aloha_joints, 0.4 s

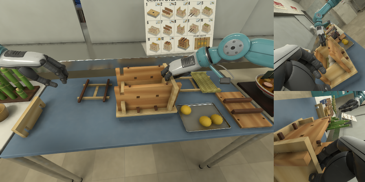R joints 112 60 -100 109 108 -39 -59, 553 -186 193, 52 6 -85, -1 100 7, 12, tips 15 32 124, 24 59 126, 6 59 125. L joints 89 66 -67 96 134 -65 -56, 503 228 245, 9 -38 -92, -16 91 -39, 23, tips 15 -28 124, 24 -66 125, 7 -66 125. Torso joints 240. Base. Head -5 45. Camera 177 -8 497, 71 -7 -70, -9 -100 0
[1.562, 1.148, -1.161, 1.676, 2.331, -1.137, -0.984, 0.24, 0.015, -0.028, 0.124, 0.024, -0.066, 0.125, 0.007, -0.066, 0.125, 1.949, 1.054, -1.739, 1.895, 1.880, -0.686, -1.028, 0.12, 0.015, 0.032, 0.124, 0.024, 0.059, 0.126, 0.006, 0.059, 0.125, 0.240, 0.000, 0.000, 0.000, -0.095, 0.778]

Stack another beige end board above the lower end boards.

[1.488, 1.203, -1.164, 1.496, 2.253, -1.306, -1.298, 0.24, 0.015, -0.028, 0.124, 0.024, -0.066, 0.125, 0.007, -0.066, 0.125, 1.950, 1.055, -1.740, 1.896, 1.879, -0.687, -1.028, 0.19, 0.015, 0.029, 0.124, 0.024, 0.063, 0.126, 0.007, 0.063, 0.126, 0.240, 0.000, 0.000, 0.000, -0.096, 0.779]
